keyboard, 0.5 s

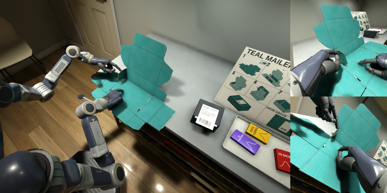R -176 698 488, 22 93 29, 57 -37 74, 0, tips 33 78 95, 29 109 122, 6 40 64, -10 37 59, -22 37 55. L -221 633 629, 40 80 -44, -87 19 -45, 0, tips 33 -78 94, 28 -111 121, 6 -40 64, -10 -38 58, -22 -37 55. Base. Camera 1505, -2 80 59, 100 3 0

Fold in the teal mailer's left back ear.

R> index 1 1 0 L> d45 f30 s14 i12 e8 l6 index 1 1 -1
